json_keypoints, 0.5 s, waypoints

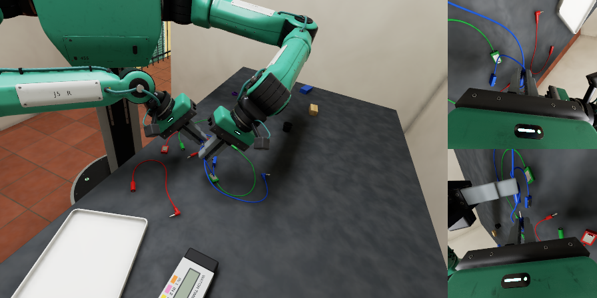R 500 169 80, 19 69 -69, -21 -66 -72, 8. L 570 158 81, -17 -55 -82, -22 -79 57, 10. Camera 972 -39 468, -67 41 -63, 43 90 13
{"right": {"points": [477.0, 85.7, 163.5, 502.9, 178.1, 90.1, 497.2, 159.8, 70.3]}, "left": {"points": [590.1, 223.7, 179.5, 566.3, 146.6, 89.6, 572.8, 170.0, 72.6]}}

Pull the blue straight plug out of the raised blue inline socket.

{"right": {"points": [471.7, 85.3, 164.8, 497.4, 174.2, 87.8, 493.1, 160.9, 73.6]}, "left": {"points": [590.1, 222.7, 180.0, 567.2, 149.9, 86.7, 571.7, 166.0, 75.3]}}
